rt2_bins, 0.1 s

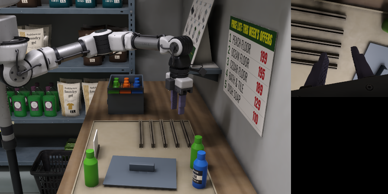R 813 -25 165, 0 0 -100, 38 -92 0, 42. Base. Camera 668 -1063 587, 3 94 -34, 100 -3 1

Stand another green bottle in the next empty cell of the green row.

0 135 110 128 128 128 128 158 128 128 128
